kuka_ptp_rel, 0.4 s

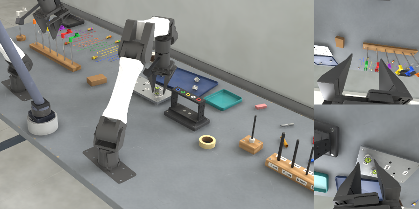R joints 29 45 59 75 90 -4, 430 -101 44, 2 1 -100, -54 84 -1, 40. L joints -8 -30 110 81 87 -7, 215 318 189, 32 -1 -95, 1 100 -1, 75. Camera -579 -1245 885, 57 65 -51, 76 -65 3

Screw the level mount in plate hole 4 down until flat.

R: PTP_REL {A1 4.04, A2 -2.56, A3 6.27, A4 -1.95, A5 0.00, A6 -41.60}
